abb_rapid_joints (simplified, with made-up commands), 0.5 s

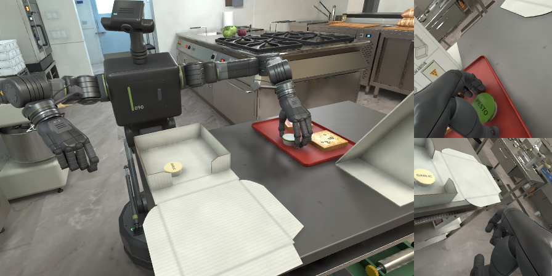R joints 131 57 -106 101 100 -55 6, 571 -221 940, 7 1 -100, 80 60 6, 27, tips 16 18 106, 16 76 107, 6 44 74, -10 40 66, -22 39 60. L joints 117 78 -97 107 76 -65 33, 539 395 870, 0 0 -100, -100 -1 0, 72, tips 15 -3 124, 21 -90 126, 4 -90 126, -12 -90 121, -27 -89 109. Torso joints 145. Base. Camera 1168 -99 1279, -85 28 -46, 34 94 -6
T_ROB_R: MoveAbsJ [130.9,57.0,-105.7,100.9,100.0,-55.2,6.4], v10, fine, tool0;
T_ROB_R: g_MoveTo 27.3;
T_ROB_R: Set_thumb [16.3,17.6,106.4];
T_ROB_R: Set_index [16.4,76.2,107.3];
T_ROB_R: Set_middle [6.2,43.6,74.0];
T_ROB_R: Set_ring [-9.8,40.2,65.8];
T_ROB_R: Set_little [-21.7,39.0,59.6];
T_ROB_L: MoveAbsJ [117.5,77.5,-96.7,106.8,75.9,-64.5,33.1], v10, fine, tool0;
T_ROB_L: g_MoveTo 71.7;
T_ROB_L: Set_thumb [15.2,-3.4,124.3];
T_ROB_L: Set_index [21.3,-89.7,125.6];
T_ROB_L: Set_middle [3.9,-90.4,125.5];
T_ROB_L: Set_ring [-12.3,-90.3,121.5];
T_ROB_L: Set_little [-27.2,-89.2,109.1];
Set_torso [145.5];
Set_base [0.0,0.0,0.0];

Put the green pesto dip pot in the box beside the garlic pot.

T_ROB_R: g_MoveTo 27.6;
T_ROB_R: Set_thumb [16.7,17.3,106.3];
T_ROB_R: Set_index [16.3,76.4,107.3];
T_ROB_R: Set_middle [6.2,43.6,74.6];
T_ROB_R: Set_ring [-9.9,40.2,66.2];
T_ROB_R: Set_little [-21.4,39.1,60.0];
T_ROB_L: g_MoveTo 38.6;
T_ROB_L: Set_thumb [15.2,-21.4,124.4];
T_ROB_L: Set_index [21.2,-71.8,125.7];
T_ROB_L: Set_middle [4.0,-71.3,125.6];
T_ROB_L: Set_ring [-12.3,-71.2,121.5];
T_ROB_L: Set_little [-27.4,-75.8,109.4];
Set_base [-0.1,0.1,0.0];
